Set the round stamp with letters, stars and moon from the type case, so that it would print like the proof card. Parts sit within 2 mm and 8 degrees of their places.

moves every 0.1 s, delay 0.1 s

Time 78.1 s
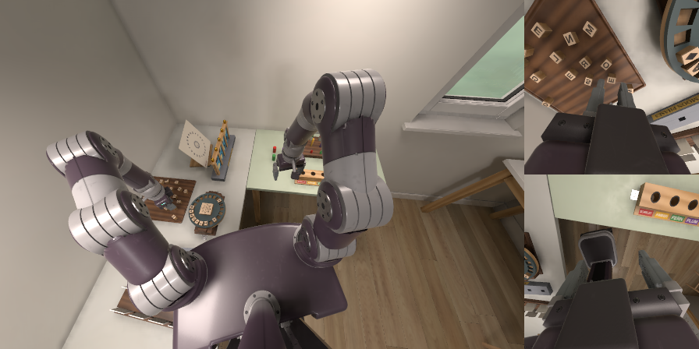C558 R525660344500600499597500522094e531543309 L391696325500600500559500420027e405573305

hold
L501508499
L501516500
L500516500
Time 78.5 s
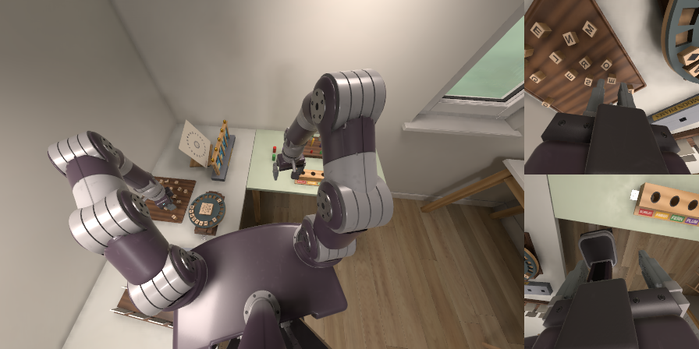C558 R525660344500600499597500522094e531543309 L391698325500600500559500419027e405574306

L500510500
L500505499
L501503499
hold
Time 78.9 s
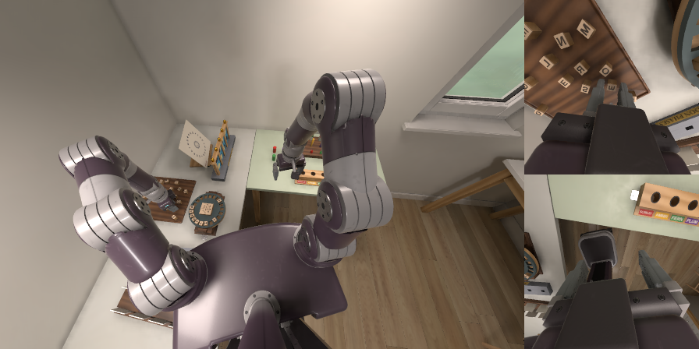C559 R525660344500600499597500522094e531543309 L391703325500600500559500419027e404579307

hold
L500499499500500500473
hold
hold
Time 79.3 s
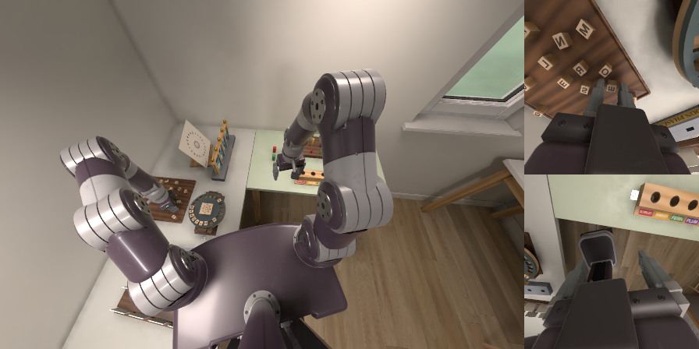C559 R525660344500600499597500522094e531543309 L391704325500600500559500419020e403580307

hold
L501497500
L501491500
L502483499
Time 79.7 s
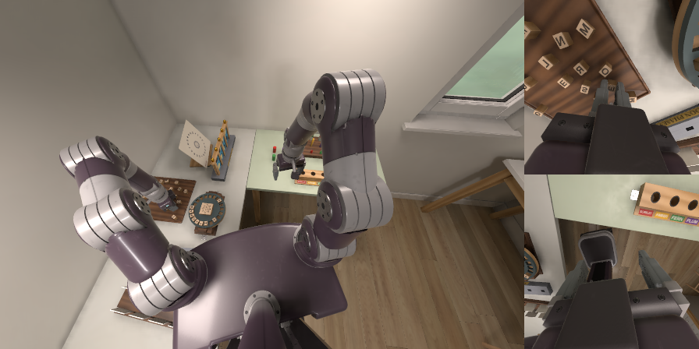C559 R525660344500600499597500522094e531543309 L391703325500600500559500420016e403579307

L507472496500501500500
L514463493500502500500
L523462489500503500500
L532466485499504499500
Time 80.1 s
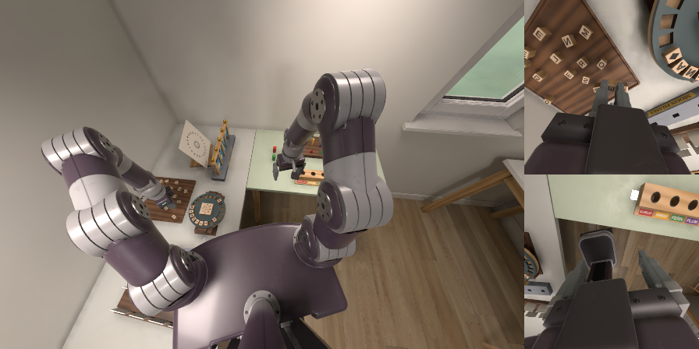C559 R525660344500600499597500522094e531543309 L395691324499600501558501418016e407569304

L539473482499505499500
L543479481500506499500
L546486480500506499500
L547492479499506499500
